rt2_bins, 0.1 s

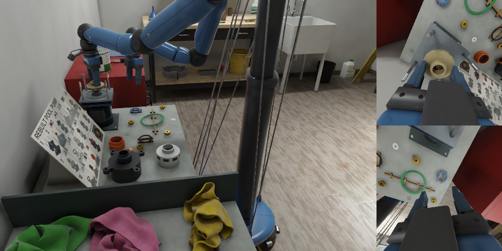R 490 -175 193, 8 2 -100, 78 -63 5, 63. L 638 -44 228, 0 0 -100, -66 75 0, 64. Base. Camera 49 1148 724, 10 -86 -50, -99 -12 1

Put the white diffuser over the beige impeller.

0 128 128 128 128 128 128 84 128 128 128 128 128 128 70 128 128 128
